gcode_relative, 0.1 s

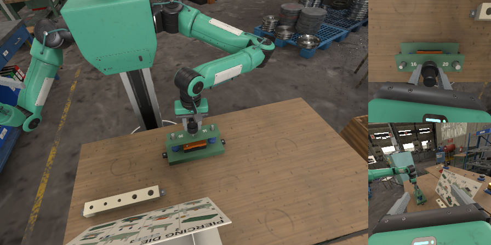R 500 -273 418, 37 91 -16, 93 -38 2, 110. L 505 221 154, -1 0 -100, -17 -98 0, 41. Base. Camera 963 132 697, -67 9 -74, 21 97 -8

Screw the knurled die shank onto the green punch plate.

T2 G91 G1 X0.0 Y0.3 Z-4.4 A0.0 B0.0 C0.0 S30.9
